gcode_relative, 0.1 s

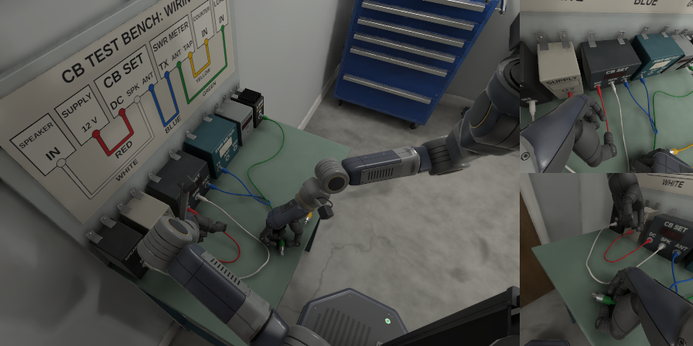R 372 -23 856, -20 40 -89, 89 45 0, 12, tips 18 28 106, 18 66 107, 7 44 74, -10 40 66, -21 39 60. L 522 32 949, -42 -58 -69, -88 8 47, 11, tips 17 -28 106, 18 -66 108, 6 -44 74, -10 -40 66, -22 -39 60. Base. Camera 270 278 1602, 29 -53 -80, -88 -47 -1

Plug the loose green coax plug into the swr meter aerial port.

T1 G91 G1 X-0.2 Y0.3 Z1.5 A0.0 B0.0 C0.0 S5.5
T2 G91 G1 X0.0 Y0.0 Z0.0 A0.0 B0.0 C0.0 S11.3
